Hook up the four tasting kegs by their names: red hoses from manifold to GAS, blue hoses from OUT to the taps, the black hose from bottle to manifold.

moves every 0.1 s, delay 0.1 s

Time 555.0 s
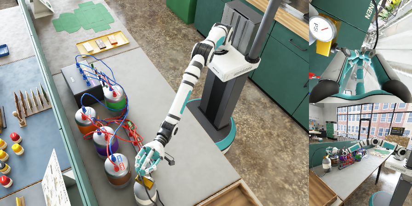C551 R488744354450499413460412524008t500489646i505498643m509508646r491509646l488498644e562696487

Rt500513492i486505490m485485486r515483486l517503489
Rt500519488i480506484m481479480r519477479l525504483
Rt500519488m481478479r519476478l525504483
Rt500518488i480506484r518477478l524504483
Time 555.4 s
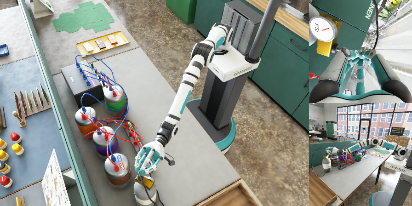C551 R488745354450499413460412524008t500490645i505499643m509508646r492510647l488500644e562696487

Rm482479480r518477479
Rt500517489i481506485l523503484
Rm482480481r517477480
Rr517478480
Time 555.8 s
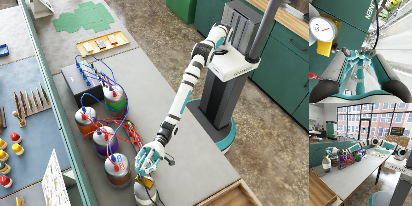C551 R488745354450499413460412524008t500489645i505499643m509508646r492510647l488500644e562696487

hold
R500503502i482505486l522503485
R499502502500498500500r517478481
R498501501500493500500
R499501501t500516489m483481482
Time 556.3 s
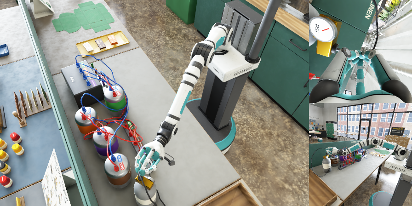C551 R488745353451499413459412524008t500490645i505499643m509508646r492510647l489500644e562697487

R503502502501502500500
R506503503501509500500t500516490l521503486
R505504504500511500500
R500505504500507499500
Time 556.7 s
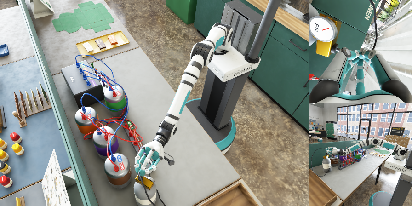C551 R488745353448499414461412525008t500490645i505499643m509508646r492510647l489499644e563696486

R496505503501498499500i483505487r516479482
R496505503501494500500t500515490m483481483
R499506502501496500500l520503487
R502506500i484505488m484482484r516480483
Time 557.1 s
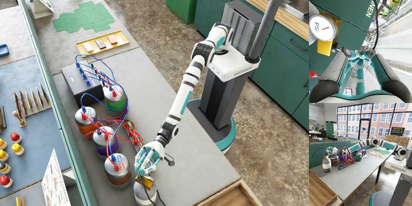C551 R487745354449499414460412525008t500490645i505499643m509508646r492510647l489500644e562697487

Rt500514491l519502488
Rr515480483
hold
Ri485505489r515480484
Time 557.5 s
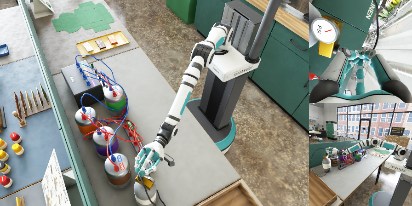C551 R488746353450499413460412524008t500490645i505499643m509508646r492510647l489500644e562698487

R501504503503500498500m484483485l518502488
R501509502508500496500r515481484
R502514501512500495500
R503518501514499495500i485504489
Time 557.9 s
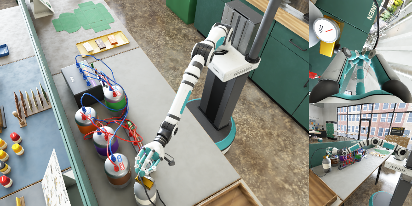C551 R488746353450504413458411520008t500490645i505499643m509508646r492510647l489500644e562696487

R502522501515499494500l518501489
R501525501515500494500t500512492
R501528501514500494500i485503490m484483485r514480485l517499490
R503527501511500494500t500510493i486502490
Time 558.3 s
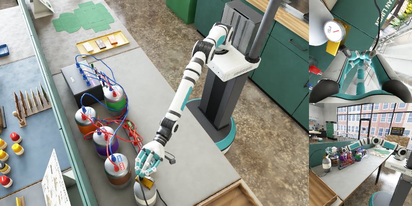C551 R488748353451523416453412503008t500492644i505501643m510510647r493512647l489503643e563694488

R503529502509500495500i486502491m485483486r513480486l516498491
R504530504
R504529504t500509494m484482485
R503526502r512478485
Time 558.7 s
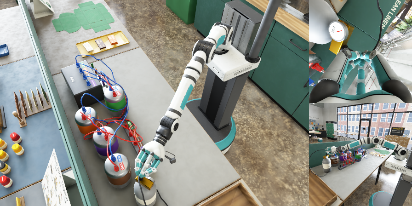C551 R488749353452530418451413498010t500493644i506502643m511511648r494514647l489505643e563693488

R502525502
R503524503l515495492
Rr511478486
Ri487500492m484482486
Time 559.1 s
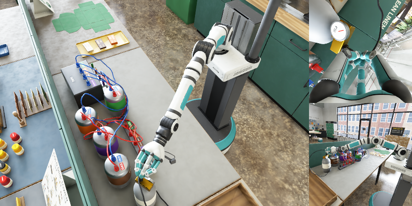C551 R488749352452530418451413497010t500493644i506502643m511511648r494514648l489506643e563694487

Rt500508495r511479486l514494492
hold
hold
Rm485483486r511479487l514494493
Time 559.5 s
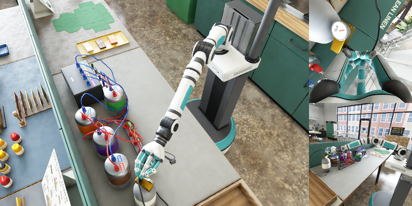C551 R488749352452530418450413497010t500492644i506502643m511511648r494515648l489506643e563694487

Rt500506496i490500494m486485488r509481488l511496494
R503523506t500495500i502496499m494495494r502492494l500493499
R503519506t500481502i518491503m503509498r492506498l486489503
R502512506t500479502i525489504m507513498r488510498l480486504
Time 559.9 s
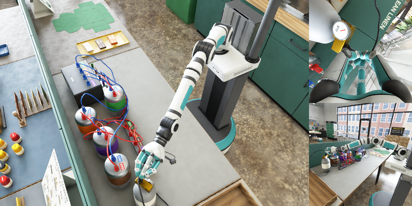C551 R488749352452530418450413497012t500492644i505502642m512512648r494517648l489506643e563694487

R501505505t500473504i524489505m507514499r488510498l477484505
R501490504t500486502i514494502r491508500l484487504
R505487511t500495501m505509501r496503501l494495501
R509491518l500498501
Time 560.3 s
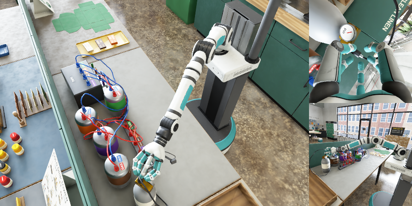C551 R489751353453534419448415494047t500467646i529492646m518524646r483526646l469492646e563692488

R512496522m500501500l501500500
R514498525m499498500
R513499524r500499500
R510499519
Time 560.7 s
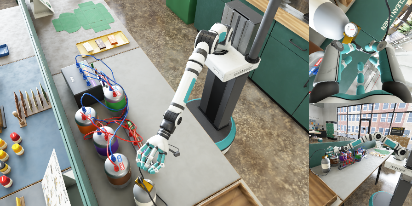C551 R494749361453534419448415495050t500468647i531491646m520528646r481527647l469490647e566679492

R507500513
hold
hold
hold
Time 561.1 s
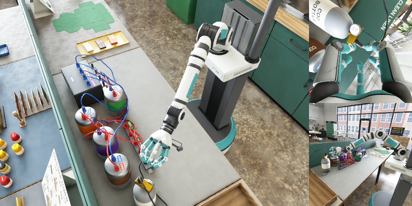C551 R497749367453534418448415495049t500468647i531491646m519526646r481526647l469490647e567674495

hold
R504498509t500497500i503498500m502502500r498503500l497499500
R509498516t500493500i506497500m504505500r496506500l494498500
R515498526t500490500i509497500m506508500r494508500l491497500
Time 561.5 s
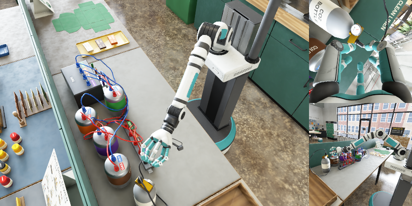C551 R498749369453534419448415494051t500466647i532490646m520527646r480527647l468489647e567673496

R520498534t500490500i510497500m506509500r494509500l490497500
R524498543r496506500
R527498549
R529496551
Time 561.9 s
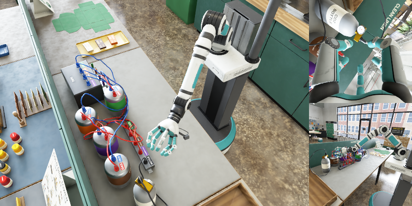C551 R507749385453534419448415495072t500456647i541487646m526536646r474536647l458486647e572662503

R530494551
R529492551
R528489549
R524483542
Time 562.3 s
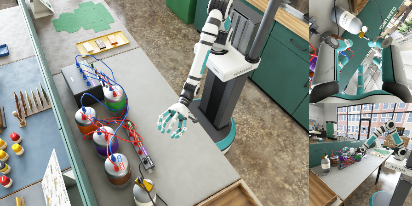C551 R520746407453534418448415495074t500455647i542486646m526537646r474536647l457486647e579648515

R518479532
R510479519
R504483509
R501490504
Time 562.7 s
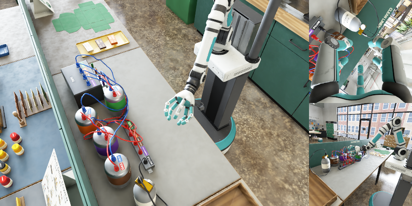C551 R527738418453534418448415495074t500455647i542486646m526537646r474536647l457486647e585640528

hold
R500498501
hold
hold
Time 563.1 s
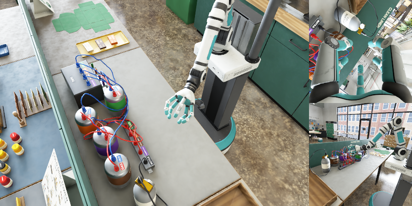C551 R527737419453534419448415494074t500455647i542486646m526537646r474536647l457486647e586638530

hold
hold
hold
hold
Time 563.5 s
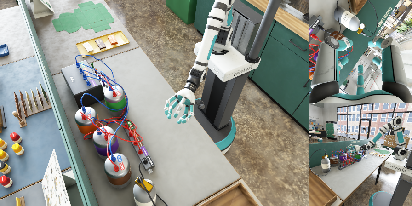C551 R527737419453534419448415494074t500455647i542486646m526537646r474536647l457486647e587638530

hold
hold
hold
hold
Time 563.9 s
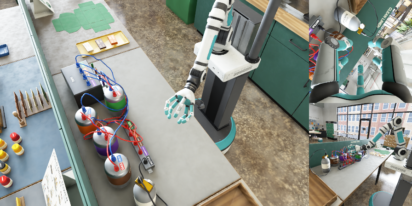C551 R527737419453534419448415494074t500455647i542486646m526537646r474536647l457486647e587638530

done
